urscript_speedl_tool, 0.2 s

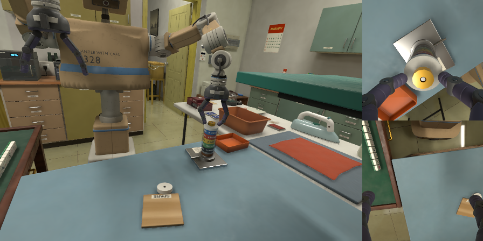R -351 72 527, 0 100 0, 95 0 33, 126, tips 0 -74 146, 0 74 147. L 146 246 668, 0 100 0, -99 0 15, 42, tips 0 29 146, 0 -29 147. Base. Camera 425, 3 35 94, 100 -8 0

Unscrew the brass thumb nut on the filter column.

speedl(in_tool([0.000, 0.000, 0.000, 0.00, 0.00, 0.00]), a=5) # right
rq_move(0) # right
set_thumb([0.000, 0.000, 0.000]) # right
set_index([0.000, 0.000, 0.000]) # right
speedl(in_tool([0.004, 0.001, 0.002, 0.00, 0.00, 0.00]), a=5) # left
rq_move(171) # left
set_thumb([0.000, 0.000, 0.000]) # left
set_index([0.000, 0.000, 0.000]) # left
set_base([0.000, 0.000, 0.00])
